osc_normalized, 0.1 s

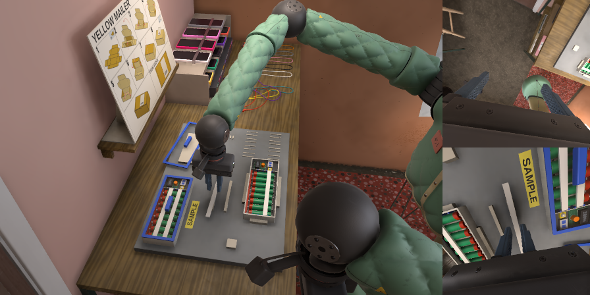R 803 62 61, 0 0 -100, 98 -18 0, 19. L 630 536 325, 0 0 -100, 0 -100 0, 110. Camera 741 786 865, 4 -74 -67, -100 -4 -2

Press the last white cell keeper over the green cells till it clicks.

[0.000, 0.007, -0.051, 0.000, 0.000, 0.000, 0.66, 0.000, 0.000, 0.000, 0.000, 0.000, 0.000, -1.00]
